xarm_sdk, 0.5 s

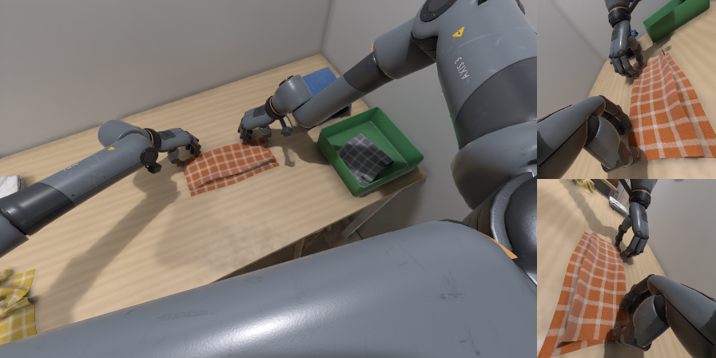R 577 -103 22, 1 -2 -100, 41 91 -2, 32, tips 17 23 124, 26 71 125, 6 72 125, -15 71 121. L 568 116 20, 1 -2 -100, -56 83 -2, 32, tips 17 -23 123, 26 -71 125, 6 -71 124, -15 -71 121. Base. Camera 111 -17 662, 44 -12 -89, -26 -96 0
right.set_servo_cartesian([576.6, -103.2, 21.8, -179.0, 1.1, 155.6])
right.set_gripper_position(286)
right.move_thumb(16.8, 22.6, 123.6)
right.move_index(25.7, 71.1, 124.9)
right.move_middle(5.6, 71.6, 125.0)
right.move_ring(-14.8, 71.3, 121.0)
left.set_servo_cartesian([567.6, 115.6, 19.6, -178.9, -0.3, -145.9])
left.set_gripper_position(284)
left.move_thumb(16.8, -22.6, 123.4)
left.move_index(25.8, -71.5, 124.5)
left.move_middle(5.6, -70.9, 124.2)
left.move_ring(-14.8, -71.3, 120.8)
base.move(0.0, 0.0, 0.0)

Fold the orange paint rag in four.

right.set_servo_cartesian([576.6, -103.2, 15.1, -179.0, 1.1, 155.6])
right.set_gripper_position(283)
right.move_thumb(16.5, 22.9, 123.6)
right.move_ring(-15.0, 71.2, 121.1)
left.set_servo_cartesian([567.8, 115.5, 16.0, -178.9, -0.3, -145.9])
left.set_gripper_position(286)
left.move_thumb(16.8, -22.3, 123.5)
left.move_index(25.7, -71.2, 124.1)
left.move_middle(5.6, -70.8, 124.2)
left.move_ring(-14.9, -71.3, 120.8)
